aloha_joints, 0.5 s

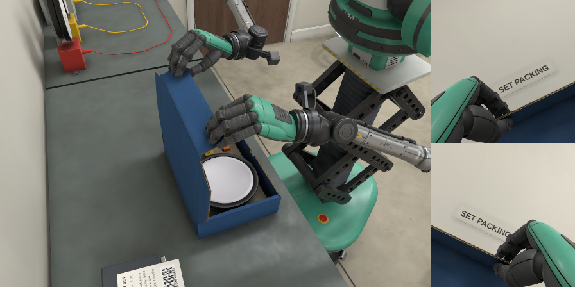R joints 87 25 -94 103 -25 -70 108, 620 58 272, 86 25 -44, 46 -2 89, 0, tips 15 38 124, 21 51 124, 4 51 125, -13 51 121, -28 49 109. L joints 19 44 -7 113 18 -15 37, 623 248 272, 84 -30 -45, -47 2 -89, 0, tips 15 -39 124, 20 -52 125, 4 -54 124, -12 -53 122, -27 -52 109. Torso joints 240. Base. Camera 797 648 687, -28 -64 -72, -92 40 1
[0.340, 0.767, -0.125, 1.971, 0.312, -0.257, 0.641, 0.00, 0.015, -0.039, 0.124, 0.020, -0.052, 0.125, 0.004, -0.054, 0.124, -0.012, -0.053, 0.122, -0.027, -0.052, 0.109, 1.511, 0.439, -1.639, 1.806, -0.435, -1.218, 1.882, 0.00, 0.015, 0.038, 0.124, 0.021, 0.051, 0.124, 0.004, 0.051, 0.125, -0.013, 0.051, 0.121, -0.028, 0.049, 0.109, 0.240, 0.000, 0.000, 0.000]

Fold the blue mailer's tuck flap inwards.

[0.471, 0.882, -0.211, 1.966, 0.453, -0.422, 0.677, 0.00, 0.015, -0.041, 0.123, 0.020, -0.052, 0.125, 0.004, -0.054, 0.124, -0.012, -0.053, 0.122, -0.027, -0.052, 0.109, 1.551, 0.443, -1.577, 1.810, -0.207, -1.181, 1.793, 0.00, 0.015, 0.039, 0.124, 0.021, 0.051, 0.124, 0.004, 0.050, 0.125, -0.013, 0.051, 0.121, -0.028, 0.049, 0.109, 0.240, 0.000, 0.000, 0.000]
